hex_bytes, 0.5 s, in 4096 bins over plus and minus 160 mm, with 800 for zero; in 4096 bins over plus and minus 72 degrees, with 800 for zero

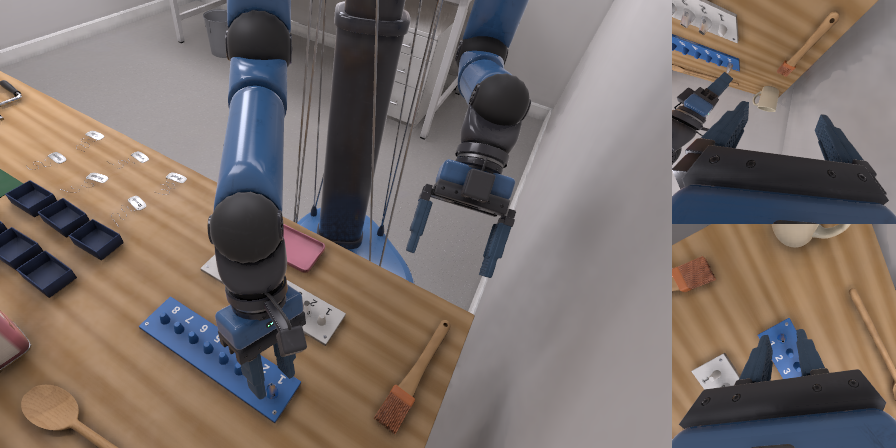R -39 522 200, 12 93 -34, -75 -14 -65, 36. L 194 408 327, -25 65 -71, 95 4 -30, 94. Base. Camera 593, 7 74 67, 100 -9 0

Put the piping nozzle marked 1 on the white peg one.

7A67D3920800800800ABD800800800800800800000800800800
